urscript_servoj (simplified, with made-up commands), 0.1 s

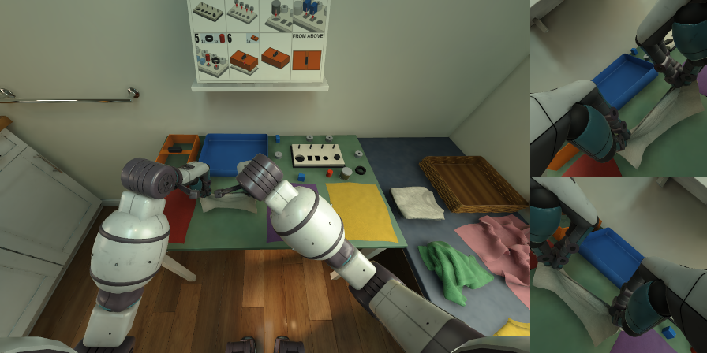R joints 40 14 -45 126 3 -100 37, 545 56 133, 1 0 -100, 98 21 1, 0, tips 20 49 152, 31 58 153, 6 59 154. L joints 20 20 -3 133 22 -92 6, 545 214 128, 1 -1 -100, -97 23 -1, 0, tips 21 -47 151, 34 -54 152, 5 -59 154. Torso joints 509. Base. Head 0 52. Camera 170 0 693, 61 0 -79, 0 -100 0
right: servoj([0.6937, 0.2428, -0.7805, 2.1979, 0.0538, -1.7374, 0.6503])
right: rq_move(255)
right: set_thumb([0.020, 0.049, 0.152])
right: set_index([0.031, 0.058, 0.153])
right: set_middle([0.006, 0.059, 0.154])
left: servoj([0.3512, 0.3559, -0.0568, 2.3200, 0.3884, -1.6105, 0.1082])
left: rq_move(255)
left: set_thumb([0.021, -0.047, 0.151])
left: set_index([0.034, -0.054, 0.152])
left: set_middle([0.005, -0.059, 0.154])
set_torso([0.509])
set_base([0.000, 0.000, 0.0000])
set_head([-0.0017, 0.9088])

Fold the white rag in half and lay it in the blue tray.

right: servoj([0.7132, 0.2296, -0.7714, 2.2024, 0.0640, -1.7661, 0.6432])
right: set_thumb([0.024, 0.071, 0.143])
right: set_index([0.029, 0.043, 0.146])
right: set_middle([0.007, 0.052, 0.150])
left: servoj([0.3844, 0.3603, -0.0533, 2.3292, 0.4035, -1.6530, 0.1174])
left: set_thumb([0.024, -0.066, 0.144])
left: set_index([0.029, -0.045, 0.148])
left: set_middle([0.007, -0.052, 0.150])
set_base([0.000, 0.000, 0.0001])
